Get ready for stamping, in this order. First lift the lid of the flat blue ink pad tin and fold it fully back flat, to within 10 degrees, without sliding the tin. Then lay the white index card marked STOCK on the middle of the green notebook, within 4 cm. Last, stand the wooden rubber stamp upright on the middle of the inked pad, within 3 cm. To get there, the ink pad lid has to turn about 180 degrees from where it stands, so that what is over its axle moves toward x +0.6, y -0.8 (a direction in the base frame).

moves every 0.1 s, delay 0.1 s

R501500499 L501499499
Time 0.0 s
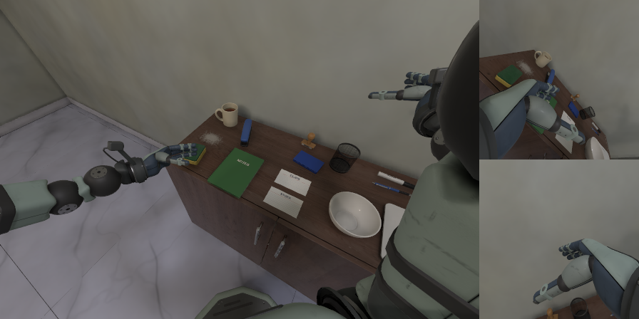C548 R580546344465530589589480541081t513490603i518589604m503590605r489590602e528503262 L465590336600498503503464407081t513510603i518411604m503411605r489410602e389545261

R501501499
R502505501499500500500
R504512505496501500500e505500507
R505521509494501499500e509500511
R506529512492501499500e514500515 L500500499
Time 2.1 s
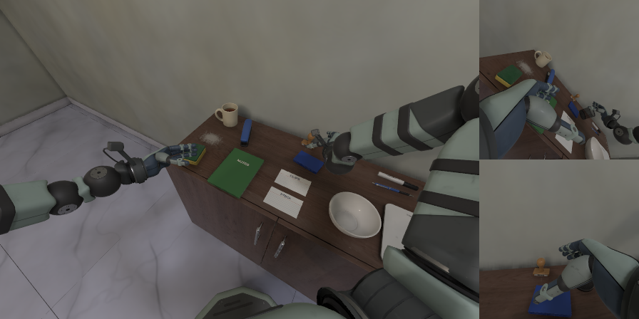C548 R570612374472564571587485547081t513490603i518589604m503590605r489590602e581528298 L465590336600498503503464407081t513510603i518411604m503411605r489410602e389545261

R511490507504507499500e525526502
R515490504504508499500e521523500
R516490502503508499500e517520499
R516490501503507499500e515518498
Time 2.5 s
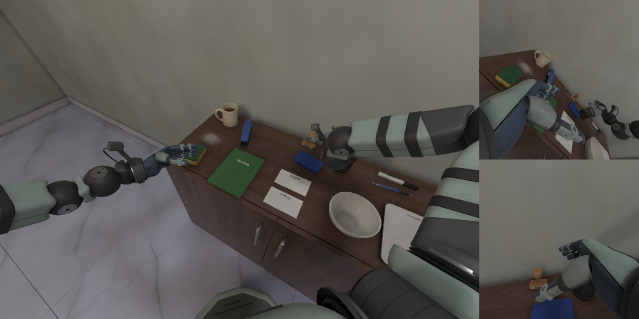C548 R574609378481560578591481537081t513490603i518589604m503590605r489590602e592539298 L465590336600498503503464407081t513510603i518411604m503411605r489410602e389545261

R515492500502506499500e512514498
R512493499502505499500e508509498
R508496498e504506499
Re502503500
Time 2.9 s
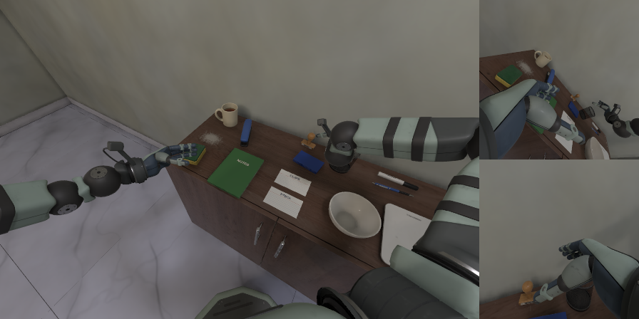C548 R581606378489558581594479528081t513490603i518589604m503590605r489590602e598545297 L465590336600498503503464407081t513510603i518411604m503411605r489410602e389545261

R500498499
hold
R500499499500501500500
hold
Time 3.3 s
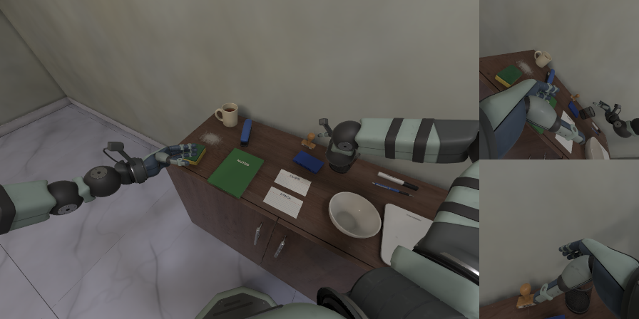C548 R582605378490557581594479527081t513490603i518589604m503590605r489590602e599546297 L465590336600498503503464407081t513510603i518411604m503411605r489410602e389545261

R499504502
R498513509
R498523516
R497531521
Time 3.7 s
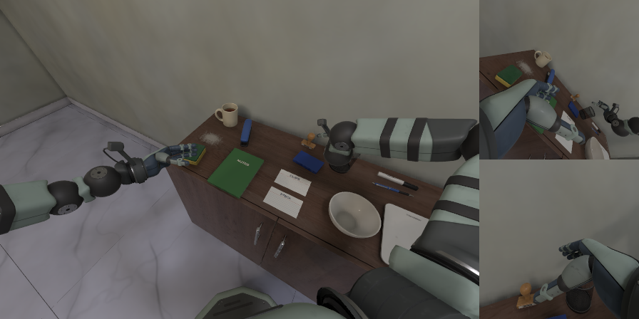C548 R582608380490557581594479526081t513490603i518589604m503590605r489590602e597547299 L465590336600498503503464407081t513510603i518411604m503411605r489410602e389545261

R497531521
R497526518
R498516511
R499506504
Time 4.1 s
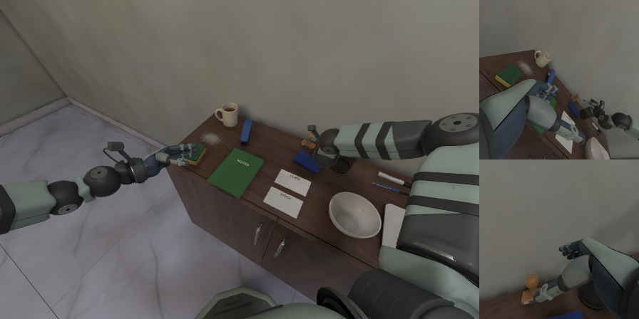C548 R581621389490557581594479526081t513490603i518589604m503590605r489590602e590552307 L465591336600498503503464407081t513510603i518411604m503411605r489410602e389545260

hold
R500499498
hold
hold
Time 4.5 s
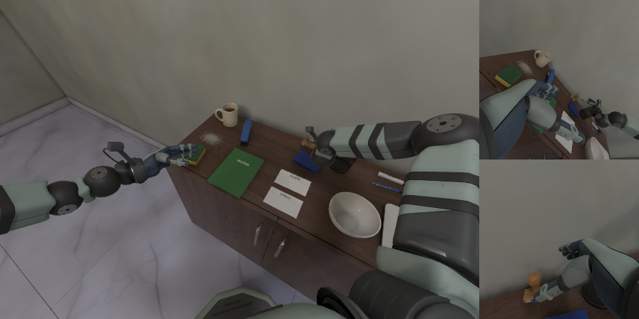C548 R580623391490557581594479526081t513490603i518589604m503590605r489590602e588553308 L465590336600498503503464407081t513510603i518411604m503411605r489410602e389545261

hold
R500498498
hold
R500498498
hold
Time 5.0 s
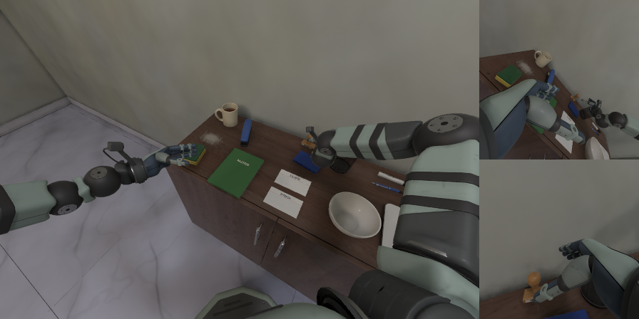C548 R580623390490557581594479526081t513490603i518589604m503590605r489590602e588553308 L465590336600498503503464407081t513510603i518411604m503411605r489410602e389545261

hold
R499507505t500502501i500498501m500498500r500498500
R497515511t500505501i500495501m500495500r500495500
R497518513t500508501i500492501m500492500r500492500
R497517513t500510500i500490500m500490500r500490500
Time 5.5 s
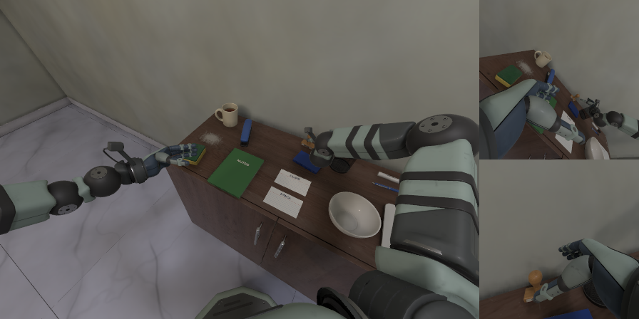C548 R580626393490557581594479526081t513492604i518587605m503588605r490588602e586555310 L465590336600498503503464407081t513510603i518411604m503411605r489410602e389545261

R498515512t500511500i500490500m500489500r500489500
R498512511t500504500i500499500m500499500r500494500
R498510510t500507500i500497500m500498500r500494500
R498508510t500502500m500499500r500499500
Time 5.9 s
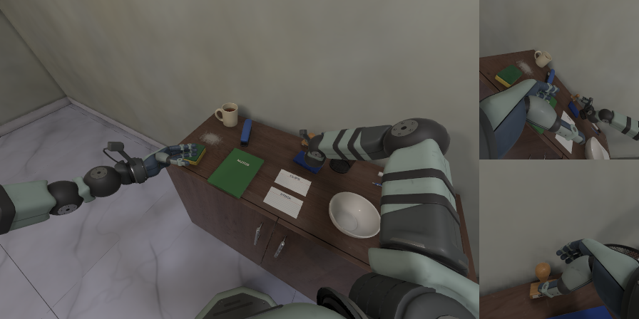C548 R579633399490557581594479526061t513503604i518576605m503577605r490576602e581560314 L465590336600498503503464407081t513510603i518411604m503411605r489410602e389545260

R498507510t500504500i500496500m500495500r500497500
R499506509500501500500i500496500m500495500r500498500
Ri500499500m500499500
R500500500t500507500i500496500m500499500
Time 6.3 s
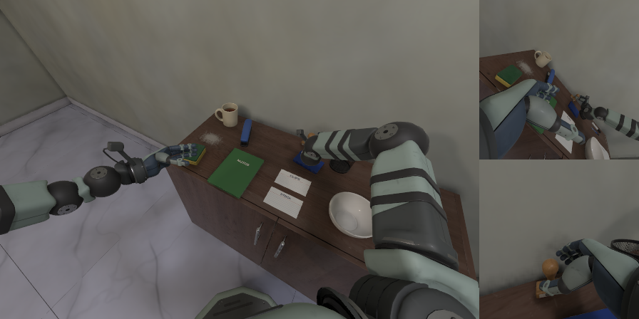C548 R578636403490557581594479526056t513506604i518574605m503574605r490573602e577564316 L465590336600498503503464407081t513510603i518411604m503411605r489410602e389545260

Rt500501500i500499500m500499500
Rt500503500i500496500m500495500r500496500
Rt500504500i500495500m500495500r500495500
Rm500495500r500495500
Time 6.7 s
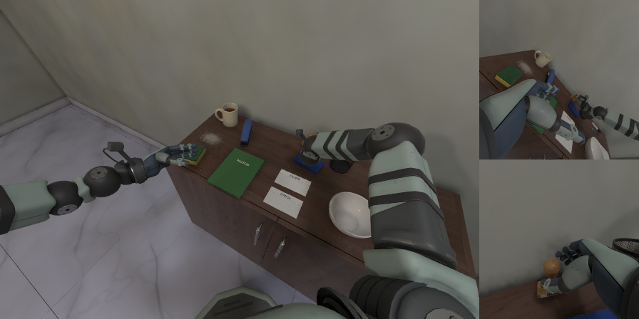C548 R578637404491557581594479526050t513509604i518571605m503573605r490572602e577564317 L465590336600498503503464407081t513510603i518411604m503411605r489410602e389545260

Rt500504500i500495500m500495500r500495500
R500499499t500504500i500495500m500495500r500495500
Rt500504500i500495500m500495500r500495500
Ri500495500m500495500r500495500
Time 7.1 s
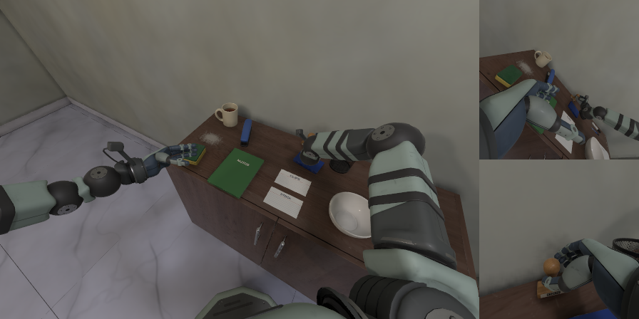C548 R578637404491557581594479526039t513514604i518565605m503566605r490565602e577564317 L465590336600498503503464407081t513510603i518411604m503411605r489410602e389545260

Rt500504500i500495500m500495500r500495500
Rt500504500i500495500m500495500r500495500
Rt500504500i500495500m500495500r500495500
Rt500501500i500499500m500495500r500495500
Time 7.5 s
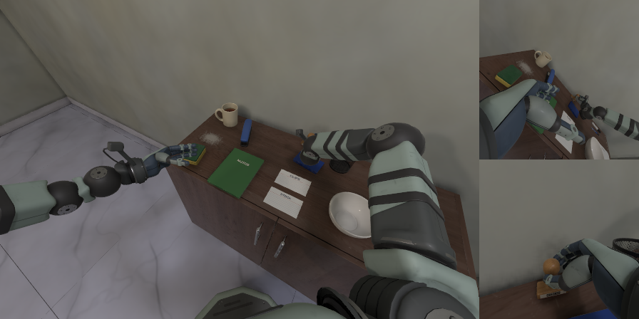C548 R578637404491557581594479526029t513518605i517559605m504560605r490559602e577564317 L465590336600498503503464407081t513510603i518411604m503411605r489410602e389545260

Rt500499500m500495500r500495500
Rm500495500r500495500
Rm500495500r500495500
Rm500495500r500495500
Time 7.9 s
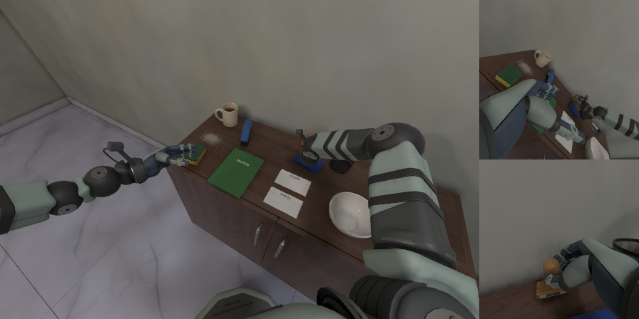C548 R578637404491557581594479526027t513517605i518559606m504555605r490554602e577564317 L465590336600498503503464407081t513510603i518411604m503411605r489410602e389545260

Rt500503500i500498500m500499500r500498500
Rt500508499i500496499m500499499
Rt500509499i500496499
hold
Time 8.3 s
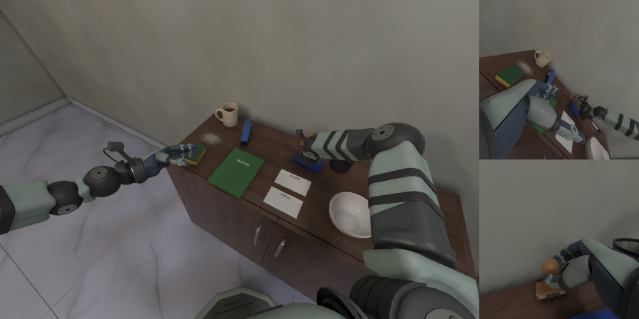C548 R578637404491557581594479526025t513518605i518557606m503553606r490550602e577564317 L465590336600498503503464407081t513510603i518411604m503411605r489410602e389545260

Rt500508498i500495499m500497499
Rt501509498i500494499
hold
Rt501510498i500492499m500495499r500498500
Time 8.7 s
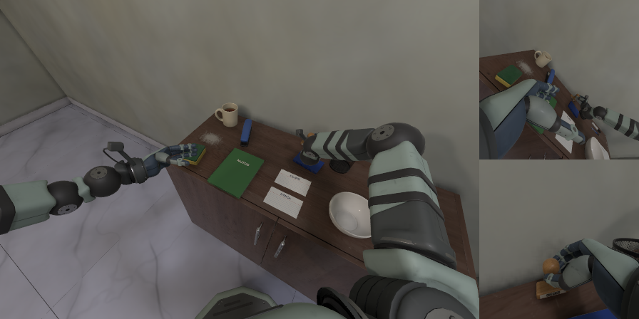C548 R578637404491557581594479526023t513519605i518558605m503553605r490550602e577564317 L465590336600498503503464407081t513510603i518411604m503411605r489410602e389545260

R500492499t501511498i499492498
R500480499
R491475500500498500500
R474478502500496500500t501512497
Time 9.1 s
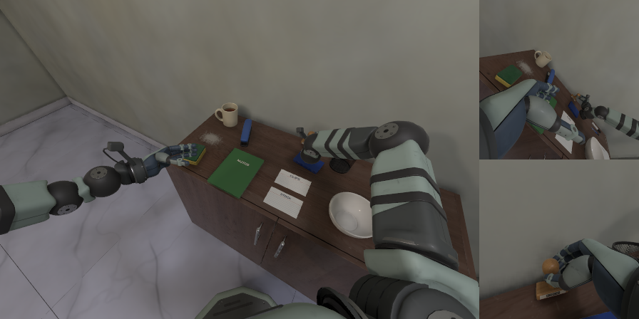C548 R578633404491557581594479526023t513519605i517557606m503552606r490548602e578562316 L465590336600498503503464407081t513510603i518411604m503411605r489410602e389545260

R460486504500495500500
R451493506500494500500t501513497
R451501505500493500500i500492498
R455506504501493500500m501496498
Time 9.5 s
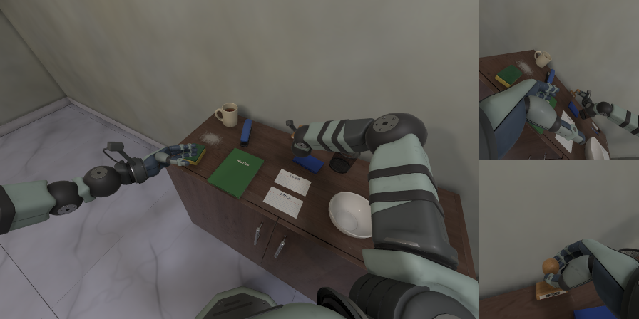C548 R563627406485558580592479532022t513519604i517557605m503552606r490548602e572559317 L465590336600498503503464407081t513510603i518411604m503411605r489410602e389545261

R469512502501495500500t501513497
R486518501
R498519499
R501515499t501514497i500491498
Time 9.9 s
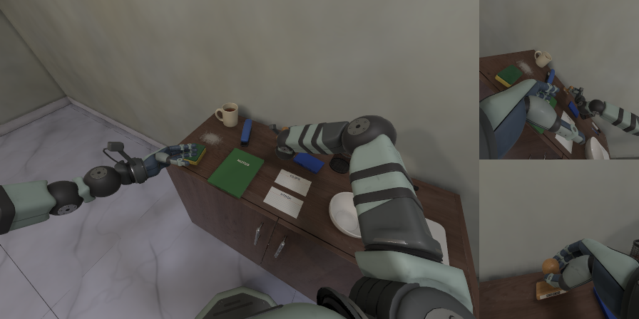C548 R549632407479557579590479539022t513519604i518557605m504552606r490548602e564563320 L465590336600498503502464407081t513510603i518411604m503411605r489410602e389545260

R501509499t500507499i500496499m500498499
Rt500499500i499500500m500499500
Ri500501500m500501500r500501500
Rt500499500
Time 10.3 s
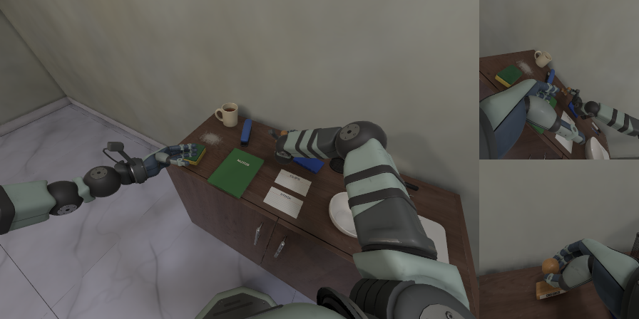C548 R549637407479557580590479539023t513519605i518558606m504552606r490548602e563567321 L465590336600498503503464407081t513510603i518411604m503411605r489410602e389545260

Ri500501500m500501500r500502500
Rt500499500i500501500m500502500r500502500
Rt500495500i500505500m500505500r500506500
Rt500493500i500507500m500512500r500509500
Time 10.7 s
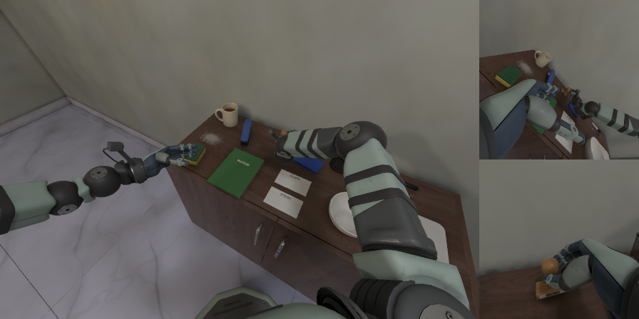C548 R549637407479557579590479539027t513517605i518559606m504554606r490550602e563567321 L465590336600498503503464407081t513510603i518411604m503411605r489410602e389545260

Rt500491500i500510500m500514500r500514500
Rt500492500i500509500m500513500r500516500
Rt500496500i500505500r500513500
hold
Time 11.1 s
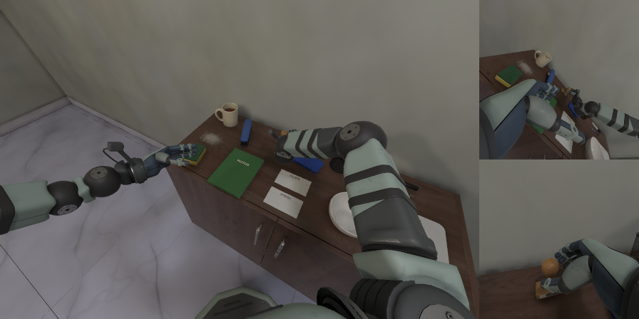C548 R549637407479557579590479539048t513508605i518570606m504569606r490566602e563567321 L465590336600498503503464407081t513510603i518411604m503411605r489410602e389545260

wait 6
Lm500501500
Li498500500m500513500r500507501
Li497500500m500540488r500532497
Li496500500m501547471r501553476
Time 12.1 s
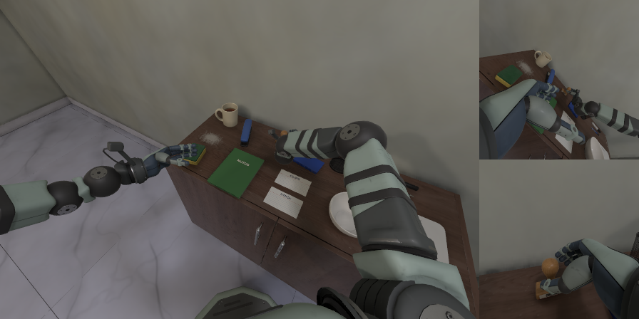C548 R549637407479557579590479539050t513508605i518570606m504571606r490571602e563567321 L465590336600498503503464407081t513510603i517411604m503417605r489414603e389545260

Lm502538460r502548460
Li498500500m502517467r502526457
Lm501505483
hold
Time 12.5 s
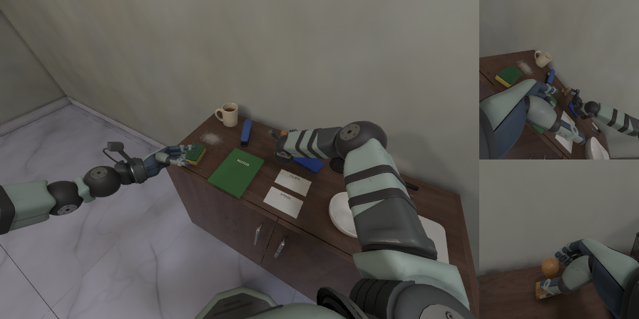C548 R549637407479557579590479539050t513508605i518570606m504571606r490571602e563567321 L465590336600498503503464407061t513510603i513411604m505463566r491467562e389545260

Lm500501498
R501496494t500496500i500504500m500504500r500504500 L506502501504501503500t500497501i500503501r500500499
R503490486 L517507504511502508500t500494501i500506501
R506483480r500504500 L526512506518502512500t500491499i499510498
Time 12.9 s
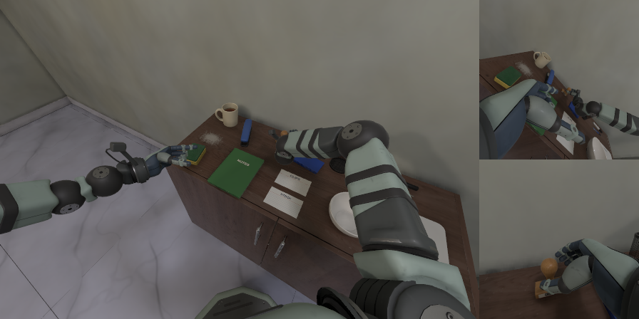C548 R550636406479557579590479539054t513506605i518572606m504573606r490572602e563566321 L467591336600501502503468405059t513509604i513412604m505464562r492466556e390545261

R506479478 L532515507521502514500t500492497i499507498
R505473481 L533516508522503515500t500495496i500506495
R504465486 L533516509523503516500t500494498i500503500
R506464487496498498500t500496500i500505500m500504500r500504500 L533516508523503516500t500485500i501515499m500500498r500500498
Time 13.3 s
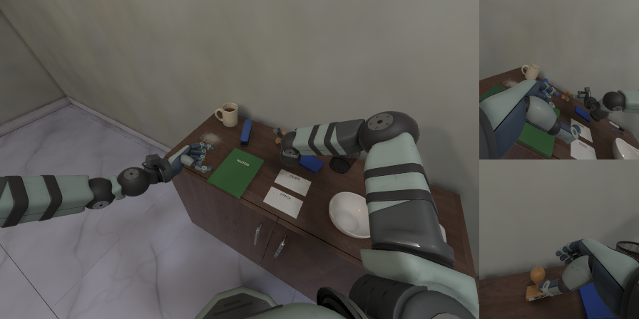C548 R552626398479557579590479539058t513504605i518574606m504575606r490575602e570559318 L480599340598522502502499400044t513500601i513423602m505464562r492466556e398547272

R509470483490494496500t500492500i500508500m500508500r500508500 L533516507523503516500t500498498i500500499m500499500r500500499
R514481478486490493500t500489499i500511499m500511499r500510500 L534516507523503516500t500493500i500508499m500500499r500500499
R517493475483488492500t500489499i500509499m500511500r500511500 L534516507523503515500t501488498i501511498m500500498r500500498
R517500474482487491500i500508498m500508499 L534517508523503515500t500505498i500495498m500500501r500500501
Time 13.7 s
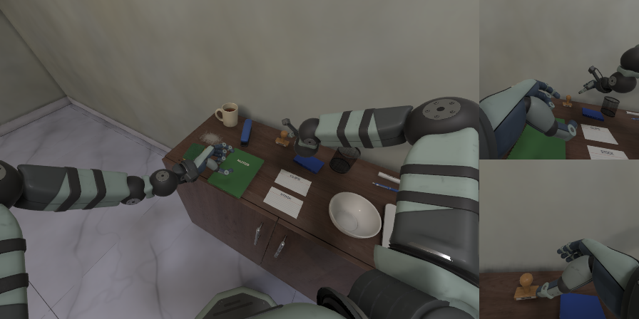C548 R557616390477570567583479551076t512495604i518583606m504583606r489584603e581547310 L495607344590542509494533406033t513492601i513430601m505463561r492466555e410551283

R516503474481487491500i500504499r500505499e528494477 L533517508523503515500t500503500i500496500m500500501r500500501
R516506475481487491500e525498479 L533518508522503515500t500501500i500499500m500500499r500499499
R517509477482488491500m500501500 L534521508521502515500t498506499i500494499m500500501r500500501
R516514481484488492500 L535524509519502513500
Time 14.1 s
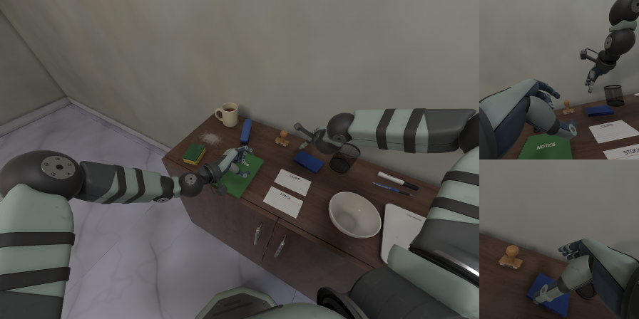C548 R564619378477588540569486571081t512490603i518588605m503589605r489590602e594543299 L509615349580557522479559422031t513491601i513431601m505464561r492466554e423558291

R516522486485489492500 L535529511515502510500
R514531495488492494500 L534533512510501507500
R511537506494496497500 L532536512506500504500
R507536511498499499500 L528534511
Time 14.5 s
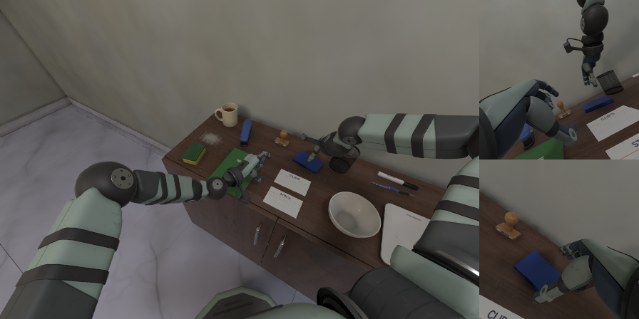C548 R571630374482596519558495581081t512490603i518588605m503590605r489590602e597544297 L524628354572562532469570435041t511497599i513423600m505464562r492466556e439570296

R505530511 L522528509t502500500
R502519507 L514518505
R501508502 L506507501
hold
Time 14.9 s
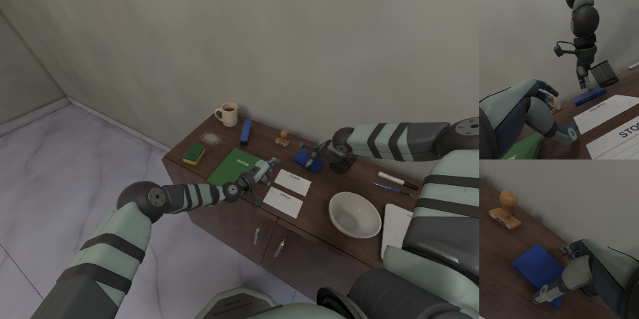C548 R573642378482597518557495582081t512490603i518588605m503590605r489590602e594551302 L533639358572562532469570436041t513497599i513423600m505464562r492466556e449585295

L499499498
hold
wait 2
L499498498
L498498498
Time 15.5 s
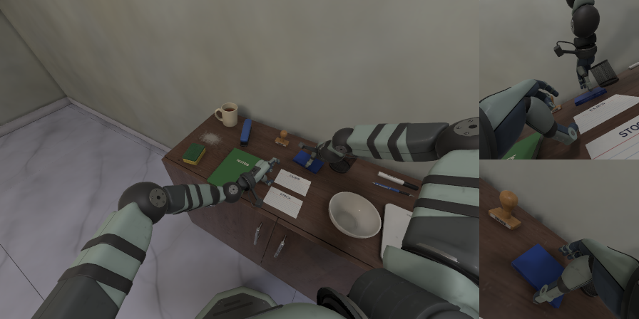C548 R573642378482597518558495582081t512490603i518588605m503590605r489590602e594551303 L533639358572562533469570436041t513497599i513423600m505464562r492466556e450585295

hold
hold
hold
R500504499500499499500
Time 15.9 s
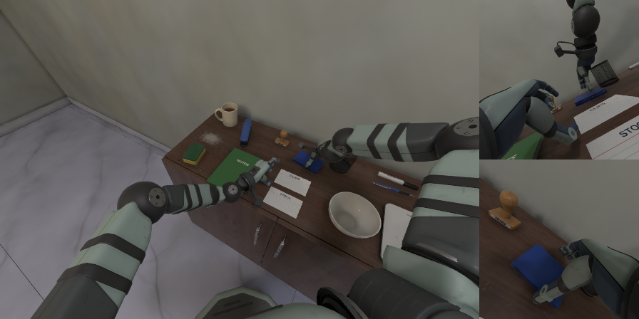C548 R573642378482597518558495582081t512490603i518588605m503590605r489590602e594551303 L533639358572562532469570436041t513497599i513423600m505464562r492466556e449585295

R500510499
R500512499
R500511499t500506501i500498500m500498500r500497500
R499509499t500509501i500495501m500495500r500494500
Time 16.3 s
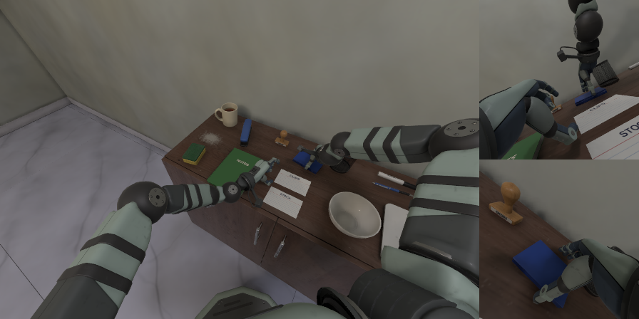C548 R573646378482597518557495582081t512490603i518588605m503590605r489590602e593553304 L533639358572562533469570436041t513497599i513423600m505464562r492466556e449585295

R499508499t500509501i500495501m500495500r500494500
R499506499t500506500m500495500r500494500
Rt500506500i500506498m500495500r500494500
R500504498t500502500m500495500r500494500
